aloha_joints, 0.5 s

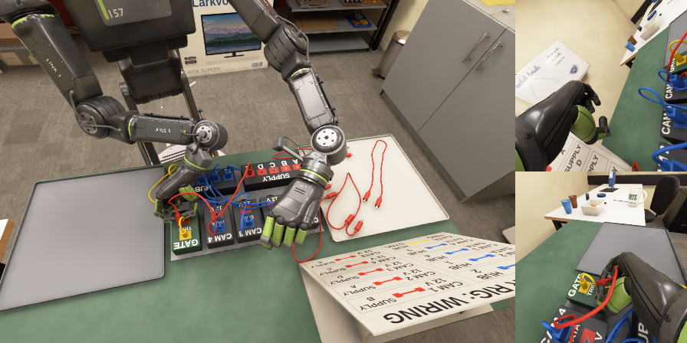R joints 36 -6 -49 71 -28 -115 151, 532 -89 63, 59 -16 -79, -26 -97 0, 1, tips 17 35 106, 18 58 109, 6 45 63, -10 43 56, -22 42 51. L joints 63 18 -56 40 118 -43 -88, 704 75 147, 41 -36 -84, -29 82 -49, 13, tips 17 -27 107, 17 -67 108, 6 -43 75, -10 -40 66, -21 -39 60. Torso joints 431. Base. Camera 812 -51 625, -48 29 -82, 46 89 5
[1.104, 0.308, -0.976, 0.694, 2.054, -0.758, -1.531, 0.13, 0.017, -0.027, 0.107, 0.017, -0.067, 0.108, 0.006, -0.043, 0.075, -0.010, -0.040, 0.066, -0.021, -0.039, 0.060, 0.625, -0.106, -0.861, 1.237, -0.484, -2.013, 2.639, 0.01, 0.017, 0.035, 0.106, 0.018, 0.058, 0.109, 0.006, 0.045, 0.063, -0.010, 0.043, 0.056, -0.022, 0.042, 0.051, 0.431, 0.000, 0.000, 0.000]

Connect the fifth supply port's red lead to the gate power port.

[1.105, 0.309, -0.978, 0.696, 2.053, -0.757, -1.528, 0.14, 0.017, -0.027, 0.107, 0.017, -0.067, 0.108, 0.006, -0.043, 0.075, -0.010, -0.040, 0.067, -0.021, -0.039, 0.060, 0.605, -0.070, -0.819, 1.365, -0.467, -2.012, 2.423, 0.00, 0.019, 0.050, 0.097, 0.021, 0.042, 0.098, 0.006, 0.045, 0.062, -0.010, 0.043, 0.056, -0.021, 0.042, 0.051, 0.430, 0.000, 0.000, 0.000]
